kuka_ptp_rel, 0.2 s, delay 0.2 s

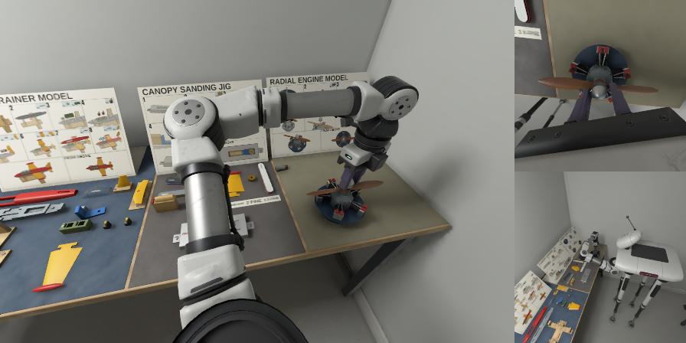R joints -11 111 80 107 67 94 -117, 553 -329 127, 1 1 -100, 32 -95 -1, 34. Torso joints 502. Base. Head -11 43. Camera 251 -16 497, 72 -15 -68, -20 -98 0

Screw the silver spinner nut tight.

PTP_REL {A1 0.08, A2 -0.52, A3 -0.26, A4 -0.04, A5 0.39, A6 0.42, A7 -0.11}
GRIP(0.5)
